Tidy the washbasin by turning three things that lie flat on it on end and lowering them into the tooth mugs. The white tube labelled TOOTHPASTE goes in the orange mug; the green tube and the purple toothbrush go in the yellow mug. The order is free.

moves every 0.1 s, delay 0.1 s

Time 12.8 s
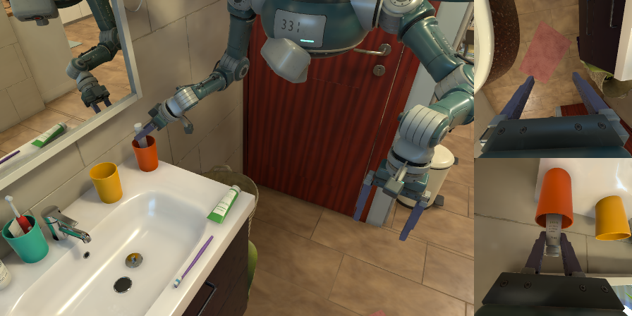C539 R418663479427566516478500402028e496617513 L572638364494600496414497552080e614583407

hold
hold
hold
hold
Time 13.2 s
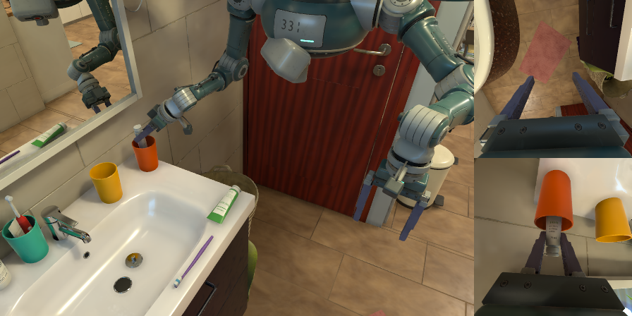C539 R417664479428567516478500402030e495617513 L573638364494600496414497552080e614583407

hold
hold
hold
hold
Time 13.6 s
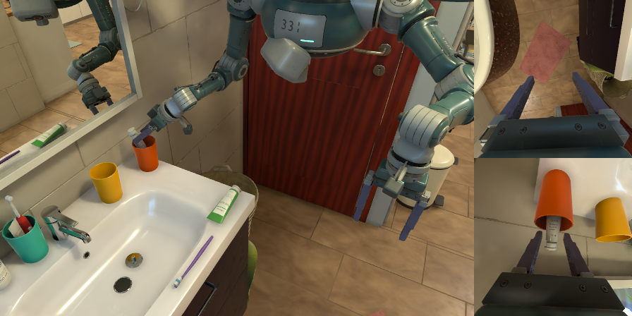C539 R417664479427567516478500402044e495617513 L572638364494600496414497552080e614583407

R502496500
R504491499e500499504
R508483498
R512476497
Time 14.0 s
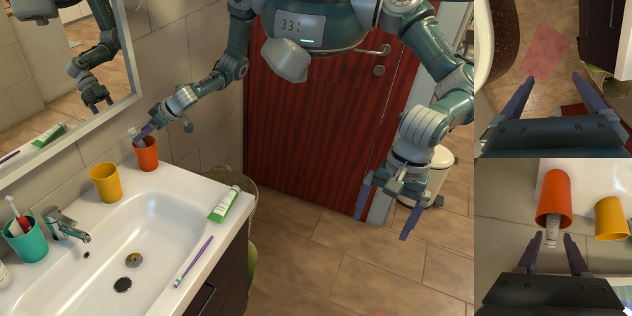C539 R418662479427567516478500402044e496617513 L572638364494600496414497552080e614583407

R518475495500498499500
R522478492501495499500
R528488488501490499500
R533499484501485498518
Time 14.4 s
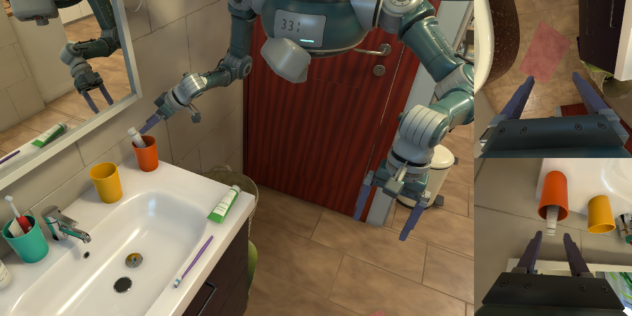C539 R426652477427568513483500401044e499617515 L572638364494600496414497552080e614583407

R539510481502481497500e515495521
R542517479502478496500
R543521478502477496500
R544522478502477496500
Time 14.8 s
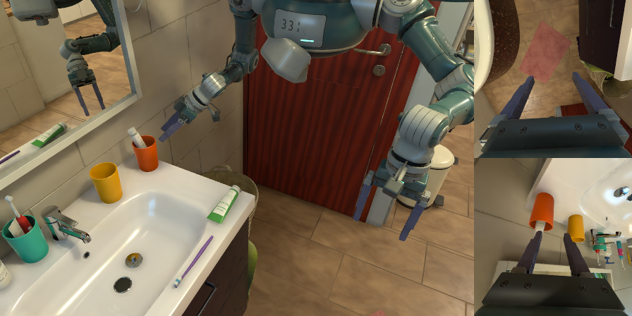C539 R442657469429571495510503401049e505615522 L572638364494600496414497552080e614583407

R545522478502476496500
R545522478501476495500
R546522478501476495500e498495512
R546521478502476496500
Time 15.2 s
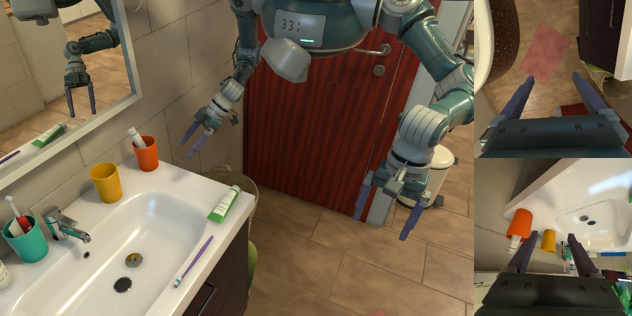C539 R460665460438575475541504409062e508613529 L572638364494600496414497552080e614583407

R546521479502476496500
R546521479502476495500
R547522479502476495500
R546521480501477496500
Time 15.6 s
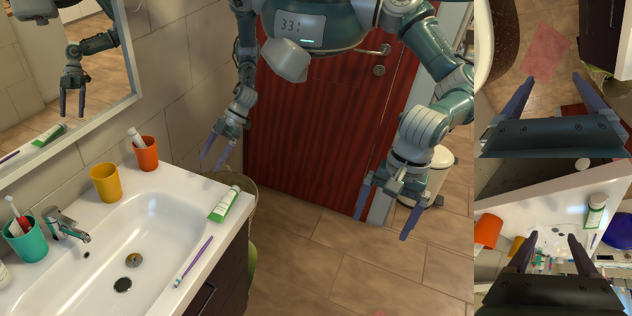C539 R478674452453579459569503427062e507612530 L572638364494600496414497552080e614583407

R542519482501479496500
R536516485501482496500
R525511489501486497500
R517507493501491498500
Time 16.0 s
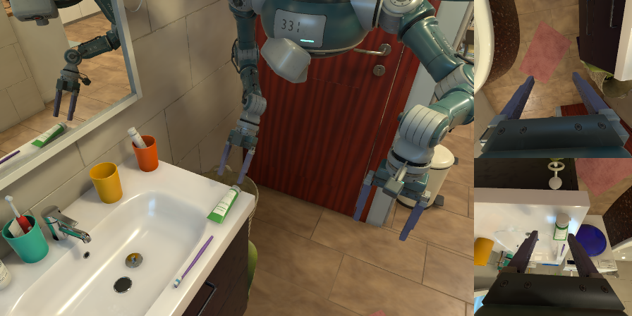C539 R493680446468581451585501447062e506613528 L572638364494600496414497552080e614583407

R508503496
hold
R501500500
hold
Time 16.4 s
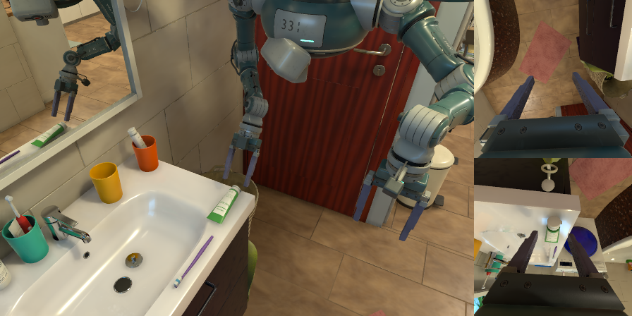C539 R497682444473582449589500454062e505614526 L572638364494600496414497552080e614583407

R500500500
R499502499
R498505498
R497510495e495503492
